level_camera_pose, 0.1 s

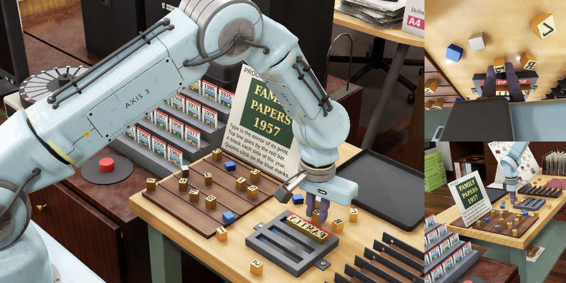R 191 752 959, 1 100 0, 81 -1 -59, 16. Base. Camera 769, 0 53 85, 100 1 0
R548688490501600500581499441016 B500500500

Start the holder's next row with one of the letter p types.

R548687490501600500581499441010
